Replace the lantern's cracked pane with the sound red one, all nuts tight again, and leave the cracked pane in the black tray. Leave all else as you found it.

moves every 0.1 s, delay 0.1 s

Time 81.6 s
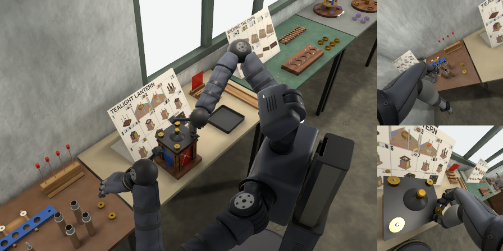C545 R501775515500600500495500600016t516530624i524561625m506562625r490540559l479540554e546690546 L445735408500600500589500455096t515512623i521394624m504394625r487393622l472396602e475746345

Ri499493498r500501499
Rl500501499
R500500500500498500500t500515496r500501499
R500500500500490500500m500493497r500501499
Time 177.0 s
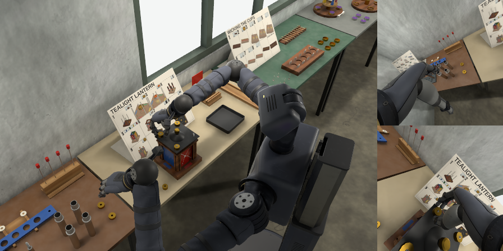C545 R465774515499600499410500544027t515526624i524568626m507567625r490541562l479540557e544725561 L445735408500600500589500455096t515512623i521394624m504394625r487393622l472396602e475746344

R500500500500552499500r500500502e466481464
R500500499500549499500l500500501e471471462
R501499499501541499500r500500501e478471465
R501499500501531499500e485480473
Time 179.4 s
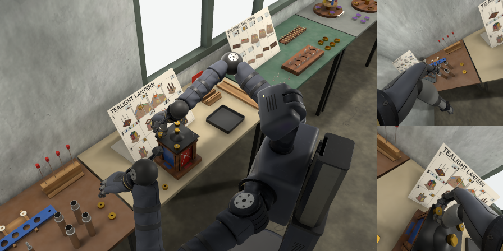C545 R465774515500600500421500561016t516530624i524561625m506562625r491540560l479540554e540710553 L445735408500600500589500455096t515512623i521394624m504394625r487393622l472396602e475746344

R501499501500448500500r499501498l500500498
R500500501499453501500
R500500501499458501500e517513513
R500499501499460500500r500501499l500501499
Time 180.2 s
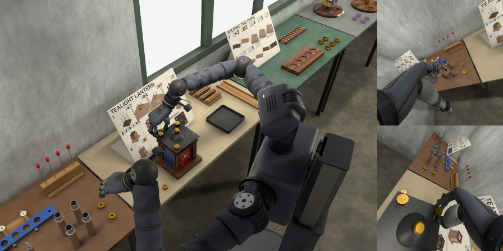C545 R466774515500600501421501439016t515531624i525560626m506563626r490542557l479541551e555724567 L445735408500600500589500455096t515512623i521394624m504394625r487393622l472396602e475746344

R500501501499452500500
R499500501499457500500
R500499501500467500500
R500497500500481500500
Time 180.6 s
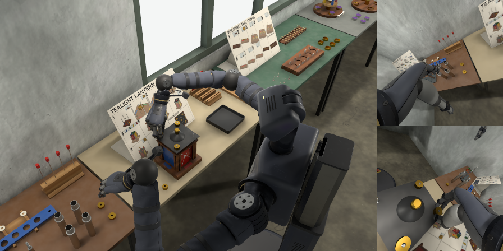C545 R465774515500600500468500405016t515531624i525561626m506563625r490542556l478542551e545737561 L444735408500600500589500455096t515512623i521394624m504394625r487393622l472396602e475746345

R500496500
R500497501
hold
hold
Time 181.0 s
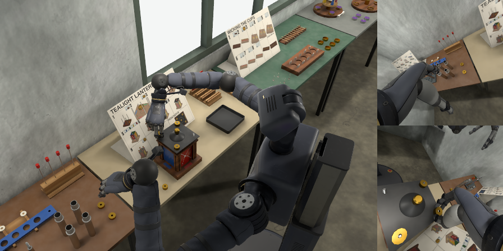C545 R466773515500600500484500401016t515531624i525561626m506563626r490542556l478542551e541738559 L445735408500600500589500455096t515512623i521394624m504394625r487393622l472396602e475746345

R500489500500501500500
R500480498500503500500
R499483488500510500500
R498495477500517500500
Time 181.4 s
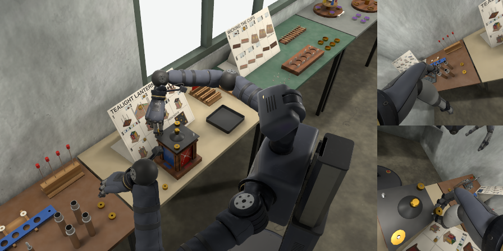C545 R465768514500600500480500402016t515531624i525560626m506563626r490542556l478542551e541736559 L444735408500600500589500455096t515512623i521394624m504394625r487393622l472396602e475746345

R497510465500525500500e506497505
R497523458500532500500
R497531456500534500500
R497534457500534500500
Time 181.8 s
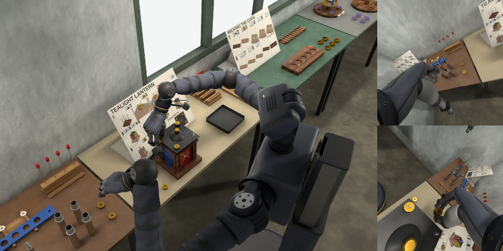C545 R464774499500600501443501418016t515531624i524560626m506563626r490542556l478542551e543734560 L445735408500600500589500455096t515512623i521394624m504394625r487393622l472396602e475745344

R498536459500533500500e486503490
R498538461499533501500e482523484
R498541462499534501500e477539476
R497546464500537501500
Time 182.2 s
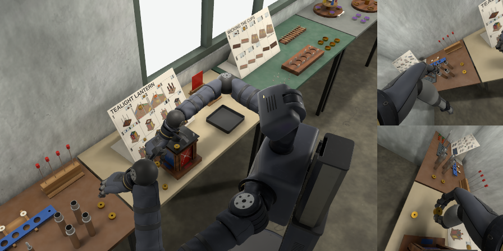C545 R463789482501600500411501454016t515531624i524560626m506563626r490542556l478542551e537738556 L445735408500600500589500455096t515512623i521394624m504394625r487393622l472396602e475746344

R497547468500537501500
R498546474500534501500
R498540484501527500500t502512497m500492497
R500531493501517500500
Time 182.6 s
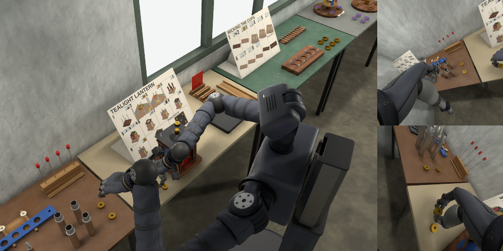C545 R462806470500600499400500499016t514531624i524560626m506563626r490542556l478542551e527754542 L444735408500600500589500455096t515512623i521394624m504394625r487393622l472396602e475745344

R501522498501508500500
R501514500500503500500e499506496
R500508500500501500500
hold
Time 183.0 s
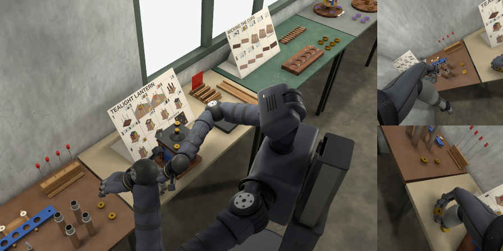C545 R462817468500600499401500515016t515530624i524560626m507562625r490542556l478542551e525760536 L445735408500600500589500455096t515512623i521394624m504394625r487393622l472396602e475746344

hold
hold
Rt500507498i499496498m500496498
Rt500501500i500499500m500499500
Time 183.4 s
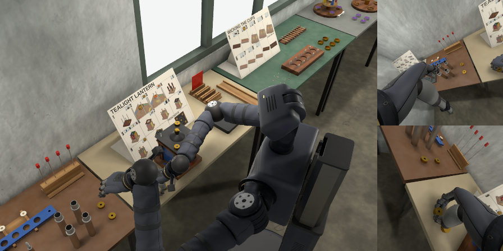C545 R461818468500600500401500515016t515530624i524560626m507562625r490542556l478542551e525761535 L445735408500600500589500455096t515512623i521394624m504394625r487393622l472396602e475746344

Rt500499500i500502500m500501500
Rt500498500i500503500m500503500
Rt500497500i500504500m500504500
Rt500493500i500509500m500507500r500499502l500499501
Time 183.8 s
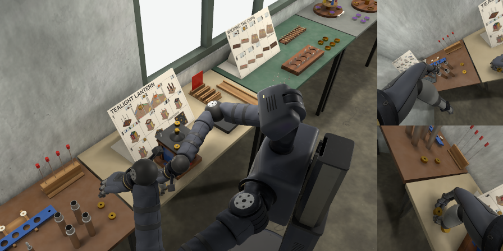C545 R461818468500600500401500515021t515527625i524562625m507564625r490542556l478542551e525761535 L445735408500600500589500455096t515512623i521394624m504394625r487393622l472396602e475746344

Ri500509500m500506500r500499504l500498504
Rt500497500i499506500l501497504
Rm499502500r500499507l501499505
Rr500499505
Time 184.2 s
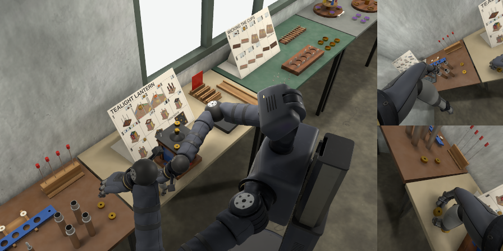C545 R461818468500600500401500515034t515522625i524571625m507571625r490541560l478539554e525761535 L445735408500600500589500455096t515512623i521394624m504394625r487393622l472396602e475746344

Rr500499505l500500503
Rl500499502
R500497500l500500502
R501493500l500500502
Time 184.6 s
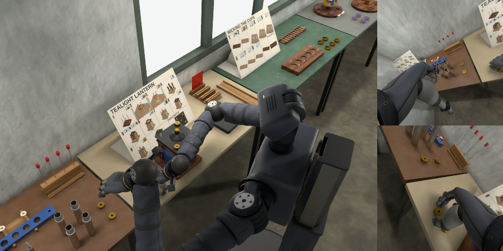C545 R461818468500600500401500515034t515522625i524571626m506571626r490540565l479539558e525761535 L445735408500600500589500455096t515512623i521394624m504394625r487393622l472396602e475746344

R501485500500503500500
R500473501500511500500
R501461503500520500500
R502450507501529500500e486479486
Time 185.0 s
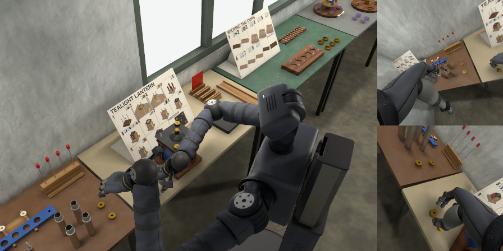C545 R461809468500600499404500526034t515522625i524571626m506572626r490540566l478539560e524758535 L445735408500600500589500455096t515512623i521394624m504394625r487393622l472396602e475746344

R504445513501536500500e485473485
R507445519500538499500e486457489
R509448527500539499500e491443497
R511451534501539499500e498440502
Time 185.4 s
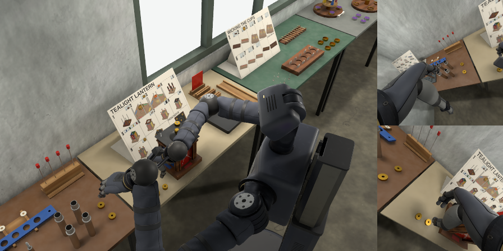C545 R464786475500600499429501571034t515522625i524571626m506572626r490540566l478539560e518746530 L444735408500600500589500455096t515512623i521394624m504394625r487393622l472396602e475746344

R513456540501539499500e505440505
R515462545501539499500e512443510
R516469550500539499500e518447513
R517475554500539500500e521454514
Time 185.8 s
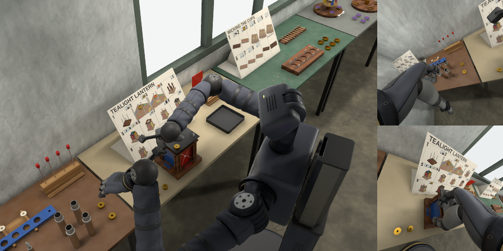C545 R470768492500600500479500598034t515522625i524571626m506572626r490540566l478539560e520721532 L445735408500600500589500455096t515512623i521394624m504394625r487393622l472396602e475746344

R518482556500540500500e523463515
R519489558500540499500e523469514
R518496557500538499500e523472512
R518503554500536499500e520477509
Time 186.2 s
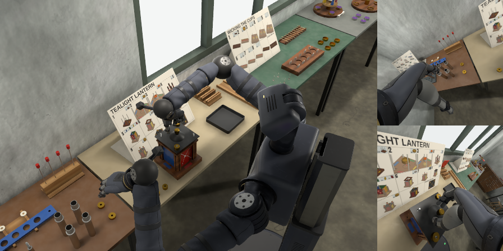C545 R477762516500600500536500593034t515522625i524571626m506572626r490540566l478539560e530704539 L445735408500600500589500455096t515512623i521394624m504394625r487393622l472396602e475746344

R515510544500532499500e513485505
R510515530500525500500e505494502
R505515516500516500500e500499500
R502508506501507500500
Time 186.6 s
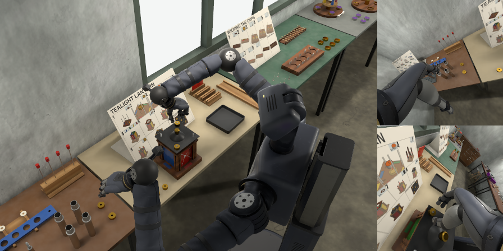C545 R483767532500600499572501570034t515522625i524571626m506572626r490540566l478539560e536698542 L445735408500600500589500455096t515512623i521394624m504394625r487393622l472396602e475746344

hold
hold
hold
R500507500t500506500i500495500m500495500
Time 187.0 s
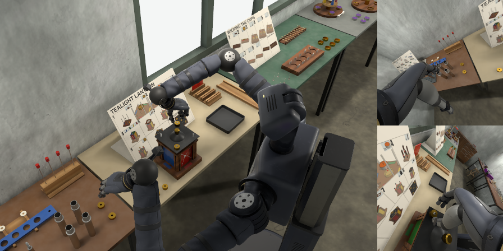C545 R483768533500600500574500567034t515522625i524571626m506572626r490540566l478539560e535698542 L445735408500600500589500455096t515512623i521394624m504394625r487393622l472396602e475746344

R499513499
R499516499t500506500i500494500m500494500
R499514500t500505500i500494500m500494500
R501509500t500505500i500494500m500494500
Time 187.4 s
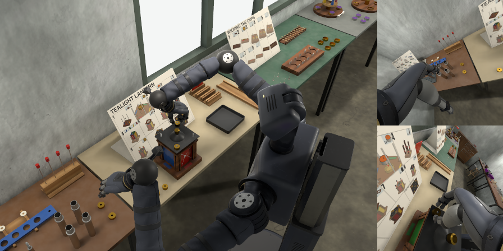C545 R483773533500600500574500568023t515528625i524566626m506566626r490540566l478539560e534700542 L444735408500600500589500455096t515512623i521394624m504394625r487393622l472396602e475746344

R501503500t500500499i500494500m500494500
Ri500494500m500499500
Rt500507498i500498499m500498498
R500500500499499500500t500514497i499497498m500495497r500500498l501500498
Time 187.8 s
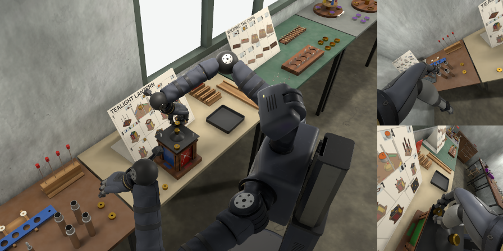C545 R483775533500600500574500567019t516527624i524560626m506562626r490540566l478539560e534701542 L445735408500600500589500455096t515512623i521394624m504394625r487393622l472396602e475745344

R500500500499498500500t501520495i499494497m500493497r500500497
R500500500500496500500i498493497m500492497l501500497
R501500500500492500500r500500497l501500497
R501500500500484500500i498492498r500500497
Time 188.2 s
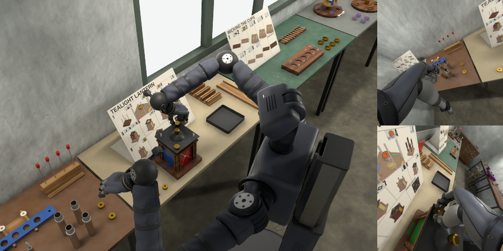C545 R483775533500600500571500571016t516531624i524561625m506562625r490540563l479539557e534701542 L444735408500600500589500455096t515512623i521394624m504394625r487393622l472396602e475746344

R501500500500477500500t499517495r500500497l500500498e508491503
R501500500500475500500r500500497l500500498
R501500501500477500500
R501500501500486500500t498517495r500501497l500501498
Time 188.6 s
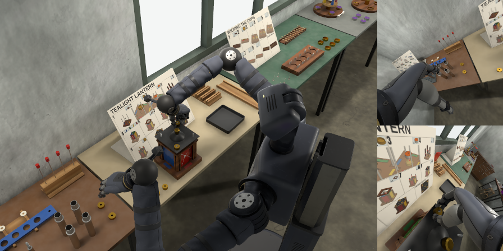C545 R483775533500600499548501588016t517530625i523561626m506562625r491540560l479539555e537698544 L444735408500600500589500455096t515512623i521394624m504394625r487393622l472396602e475745344

hold
hold
R501500500500491500500i499492497r499501499l500501498
R501500501500479500500
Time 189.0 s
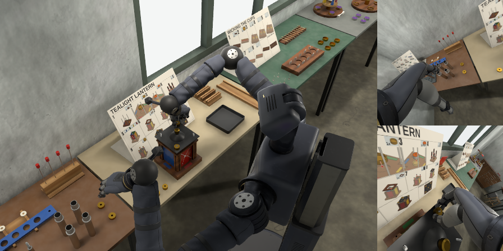C545 R483775533500600499537501593016t517530625i523561626m506561625r491541557l479540553e539698545 L444735408500600500589500455096t515512623i521394624m504394625r487393622l472396602e475745344

R501500501500464500500e520493513
R501500501500452500500t497517495r500502499l500501499
R501500501500446500500e537497526
R501500501500445501500
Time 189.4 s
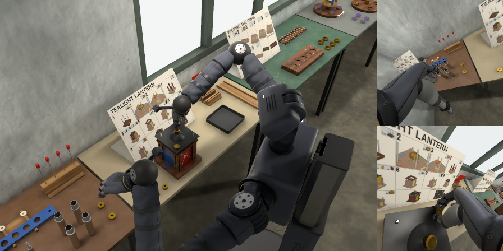C545 R483775533501600499478501598016t516530625i524560625m506561625r490542556l478542551e547696551 L444735408500600500589500455096t515512623i521394624m504394625r487393622l472396602e475746344

R501500501500445501500e546509531
R501500501500445501500e547523534
R501500502500448501500
R501500502500452501500
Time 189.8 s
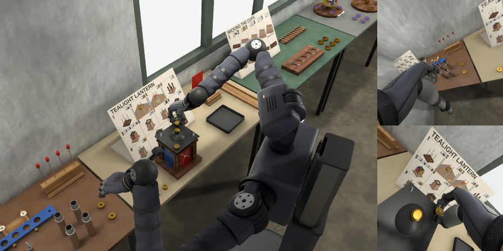C545 R483775532501600500414501551016t515530625i524560625m506562625r490543556l478542551e565700563 L444735408500600500589500455096t515512623i521394624m504394625r487393622l472396602e475746344

R501500502500457501500
R500500503500461500500
R500500503499464501500
R499500503499464501500e507525509
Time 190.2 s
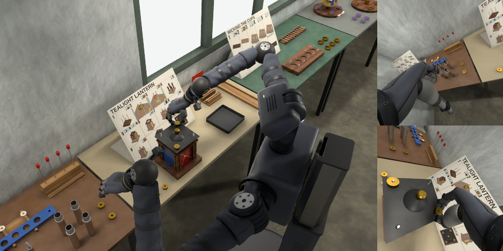C545 R483775532501600500400501491016t515530625i524561625m506562625r490543556l478542551e576708570 L445735408500600500589500455096t515512623i521394624m504394625r487393622l472396602e475746344

R499500503499464501500e500535509
R499500503500464500500e493539507
R499500503500460500500e486541504
R499500503499454500500e476536499
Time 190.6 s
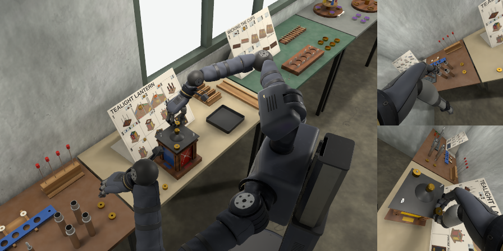C545 R483775532501600501419501441016t515531625i524561625m506562625r490543556l478542551e577721573 L445734408500600500589500455096t515512623i521394624m504394625r487393622l472396602e475746344

R499500502499454500500
R498500502499461501500
R498500502499473500500
R499500501499488500500
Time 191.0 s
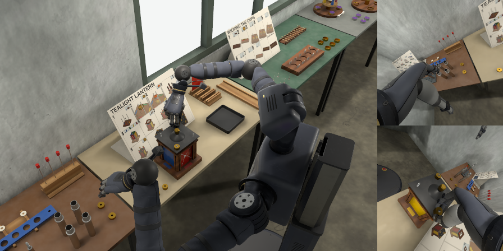C545 R483775533500600500467500406016t515531625i524561625m506563625r490543556l478542551e566731572 L445735408500600500589500455096t515512623i521394624m504394625r487393622l472396602e475746344

hold
R499500501500500500500
hold
R498500501500501500500t500509498i499496499m500495499
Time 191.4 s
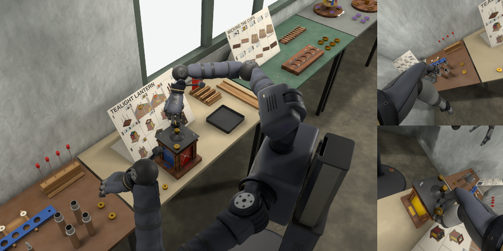C545 R483775533500600500473500404016t515531625i524561625m506563626r490543556l478542551e563732571 L445734408500600500589500455096t515512623i521394624m504394625r487393622l472396602e475746344

R498500501500504500500t500501500i500499500m500499500
R498500501500511500500t500499500i500501500m500501500
R499500501500521500500t500498500i500503500m500503500
R499500501500531500500t500497500i500504500m500504500e525491507
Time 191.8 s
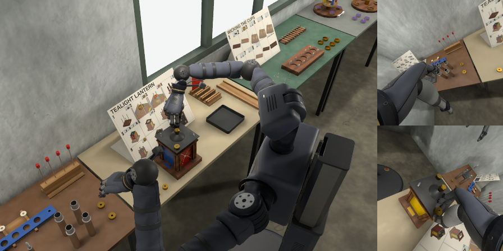C545 R483775533500600500462500407019t516529625i524563626m507564626r490543556l478542551e565732572 L445735408500600500589500455096t515512623i521394624m504394625r487393622l472396602e475746344

R500500501500540500500t500496499i500505499m500504499r500499502l500499501
R500500500500544500500i499504499m500502499r500498504l500499503e526485505
R501500499499543500500r500499503l501498506
R500499499499541500500i500501500r500499506l500499504
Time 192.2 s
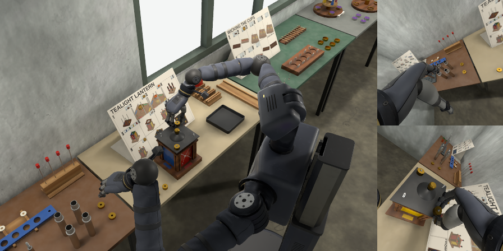C545 R483775533500600500417500444028t515525624i524568625m507568625r490541559l478541552e575727574 L445734408500600500589500455096t515512623i521394624m504394625r487393622l472396602e475746344

R500500499500541500500t500500501r500499505e505485499
R500500500500541500500r500500504l500500502e496481496
R500499500500542500500t500501500r500500502
R500499500500545500500r500500502
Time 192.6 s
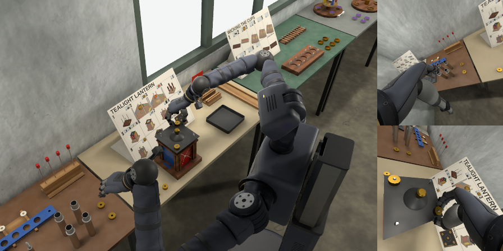C545 R483775533500600500400500501028t515525625i524568625m507568625r490541564l478540557e578721574 L445735408500600500589500455096t515512623i521394624m504394625r487393622l472396602e475746344

R499500500500549500500l500500502e468487489
R499500500500552500500
R499500500501554499500e453485479
R499500500501554499500l501499501
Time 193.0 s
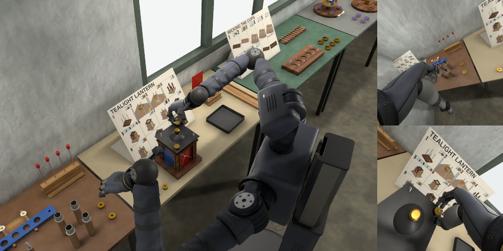C545 R483775533499600499420500560027t515526624i524568625m507568625r490541566l478540558e566715570 L445735408500600500589500455096t515512623i521394624m504394625r487393622l472396602e475746344

R500500500500554499500e454494474
R501501499500554498500e458490471
R501501499500554498500e462476464
R500500499500554498500e468471461
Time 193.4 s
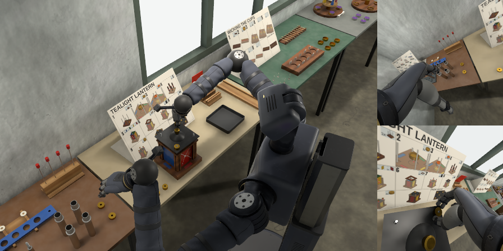C545 R483775533499600499497501600028t515526624i524568625m507568625r490541566l479539559e547711559 L445735408500600500589500455096t515512623i521394624m504394625r487393622l472396602e475746344

R500499499500554499500e473477463
R500499499500547499500e479487471
R500499500500536499500
R500499500500522500500e492501492
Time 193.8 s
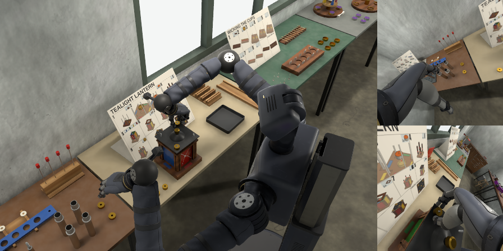C545 R483775533500600500564500576028t515526624i524568625m507568625r490541566l479539559e536701544 L444735408500600500589500455096t515512623i521394624m504394625r487393622l472396602e475746344

hold
hold
hold
hold
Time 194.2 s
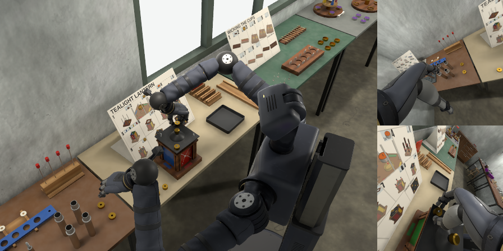C545 R483774533500600500574500567028t515526624i524568625m507568625r490541566l479539559e534702542 L445735408500600500589500455096t515512623i521394624m504394625r487393622l472396602e475746344

Rt500504500i500497500m500495500
hold
R501500500500498500500t500504500i500496500
R501500500500497500500t500499500i500496500m500495500
R500500501500496500500
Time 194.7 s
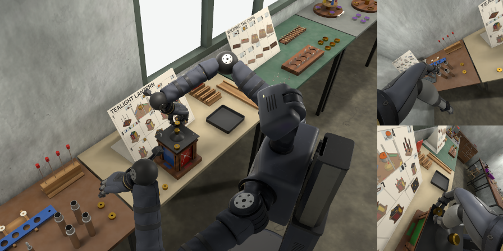C545 R483775533500600500573500568022t515528624i524565625m507564625r490541566l479539559e534702543 L444735408500600500589500455096t515512623i521394624m504394625r487393622l472396602e475746344

R500500501500494500500i500496500m499500500
R500500500500486500500i500496501
R500500500500477500500
R500500500499463500500i500495500m500501500
